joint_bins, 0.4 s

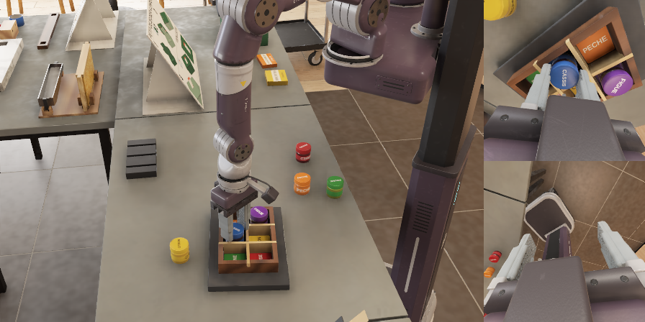R joints 36 3 34 127 -1 16 -12, 252 -327 1082, -1 0 -100, -38 -92 0, 94. L joints 68 54 33 92 -8 1 -75, 183 499 866, 0 1 -100, -25 -97 -1, 40. Torso joints 868. Base. Camera -292 1295 1707, 40 -71 -58, -87 -49 -1

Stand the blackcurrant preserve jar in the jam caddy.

128 128 128 128 128 128 128 255 127 128 127 128 129 129 128 82 128 128 128 128
